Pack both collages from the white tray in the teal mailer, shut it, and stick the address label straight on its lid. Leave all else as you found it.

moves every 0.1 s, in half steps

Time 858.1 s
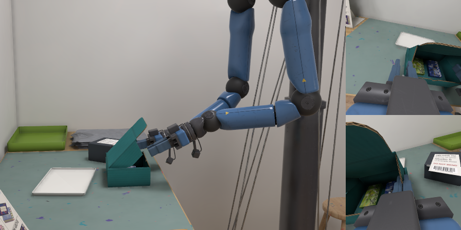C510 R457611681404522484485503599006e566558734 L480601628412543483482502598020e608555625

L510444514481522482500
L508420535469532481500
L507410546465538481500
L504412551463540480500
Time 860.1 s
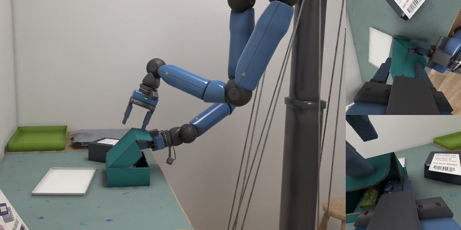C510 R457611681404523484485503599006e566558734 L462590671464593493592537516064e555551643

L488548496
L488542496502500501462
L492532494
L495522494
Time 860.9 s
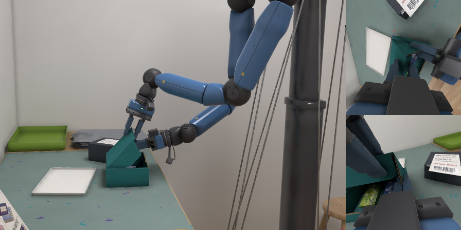C510 R457611681404522484485503599006e566558734 L459598671463593494591537516028e554551643

hold
hold
L503502499500498500500
hold
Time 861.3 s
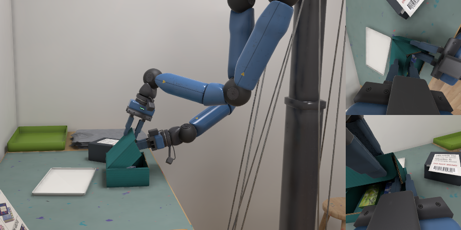C510 R457611681404523485485503599016e566558734 L459598671463593493591537516027e554551643

hold
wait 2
R509498501
R521496505
R538492509
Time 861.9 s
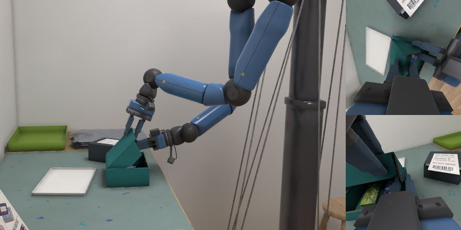C510 R459611681404523485485503599016e568558736 L459598671463593493591537516027e554551643

R549486514499502497500
R538482529502502487500
R519478542504502476500
R510478546511498474512 L502504501501500503500
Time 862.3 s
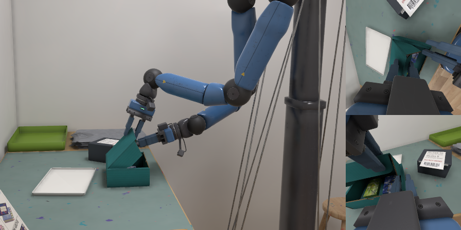C510 R467607687406532486487503599016e577557744 L460598671463593493591538516027e554551643

R505482542519492476500 L504508501500500507500
R501484537524486483500 L507512500499500512500
R502488528533478491500 L512520501496498519500
R502496521543472498500 L513526502494498530500
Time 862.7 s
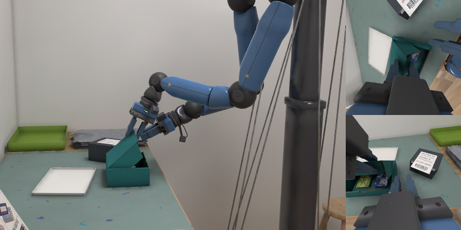C510 R468603695413547484476488596026e585555746 L461600671454589492587546516027e560553641

R501498520546470500500 L515530503493500534500
R501500520545470502500 L515532503493500534500
R501500520545468502500 L513532502493500534500
R501500520546468500500 L512532501495500533500
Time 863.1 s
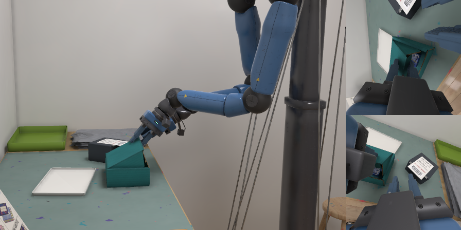C510 R469603700417553482455457579028e588555745 L464607672433573487572568513027e572556638

R501498520546468500500 L507526500496500524500
R501498523545468502500 L504516501497500515500
R501498523545468502500 L502508501501500503500
R500498522545470502500 L502502501503500485503
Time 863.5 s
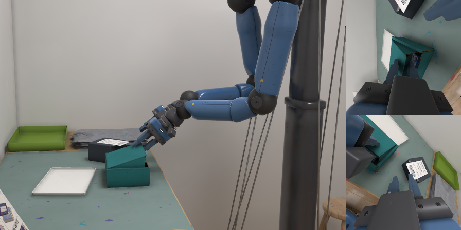C510 R469603704421558481441437552028e589555743 L465610672424564486563577512027e575557636

R500498522546470500500 L503500499507500468500
R500498522546468500500 L504500501508500457514
R500498522543470501500 L511500502510500451500
R500498522540472501500 L512500504511500449514
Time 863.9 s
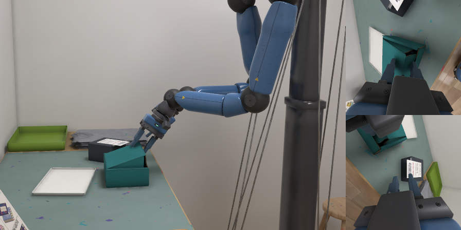C510 R469602709426565484434426508028e589555742 L467610672447584490583554515042e568555639

R501498516530480502500 L517502504510502454500
R500500510519488501500 L518504505508502460512
R502500504509494501500 L521512505504500469500
L519518504502498480500
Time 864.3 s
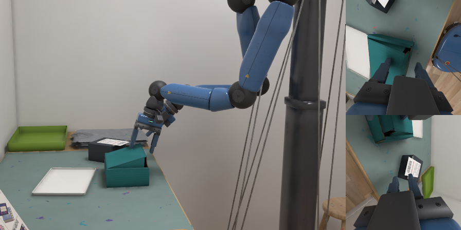C510 R470602712427567487434426488028e589555741 L471612673475597496595526517067e558552642

R500500500500500500500 L515526503502500489500
L509530501501500496503
L506528499
L503524499
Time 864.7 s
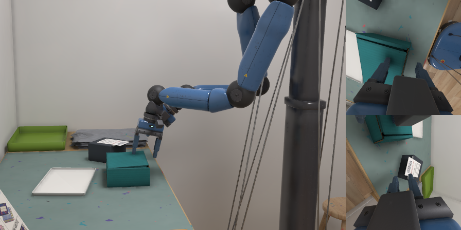C510 R470602712427567487434426488028e589555741 L473617673479598496596521517071e557552642

L501518498
L500508500
hold
hold
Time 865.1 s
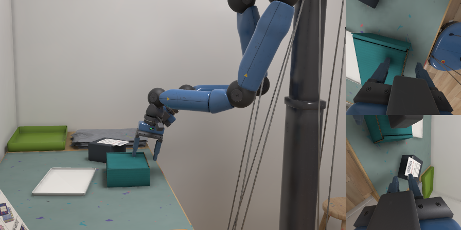C510 R470602712427567487434426488028e589555741 L473619673479598496596521517070e557552642

L500504500501500498500
hold
hold
R499500502
hold
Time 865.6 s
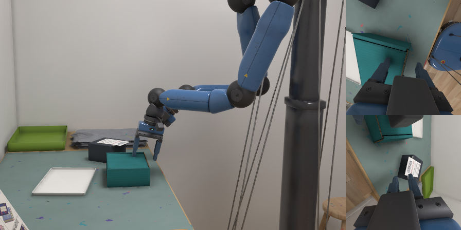C510 R470602712427567487434426488028e589555741 L473619673479598496596521517071e557552642

hold
R498500499
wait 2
R492506497501508503500 L500490500
R483512493501518506500 L499474497501500498460
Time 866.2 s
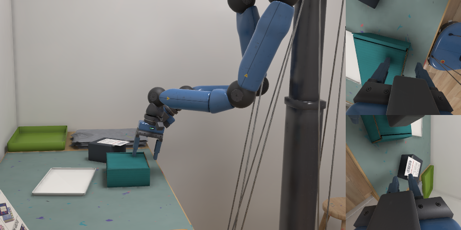C510 R468603712425566490435425491028e588555741 L473617673479598496596521517070e557552642

R475518490502530508500 L491460484503500499460
R470522487501538513500 L486456471503500499460
R467526485501542516500 L481458458506500499500
R462528481503548517500 L471468436508502498460
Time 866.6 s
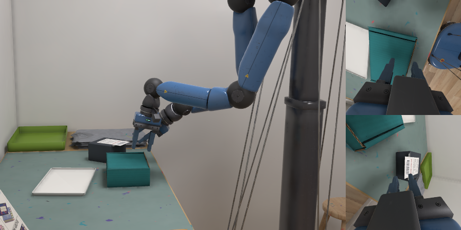C510 R461609709420558514442419508028e578557741 L470608666480598500596520518040e557552640

R462526481502550518500 L462480418511502498460
R470518484501540516500 L456484409512502496473
R482512490500526510500 L457484407512502496500
R492506497499512504500 L459482411511502498500
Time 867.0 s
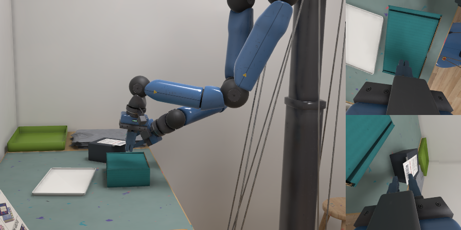C510 R456613705421550536455413520028e563558732 L460605646483598510597515518002e551551633

L464482422510502500500
L475486444507500500500
L485492465503500499500
L491496484501500498500
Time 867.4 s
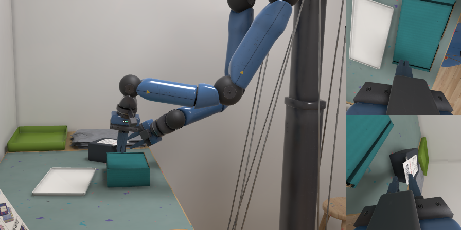C510 R456613706421550536455413521028e562558731 L455602635483597515597514518002e545548628

L498498496
hold
L502500501
hold
hold
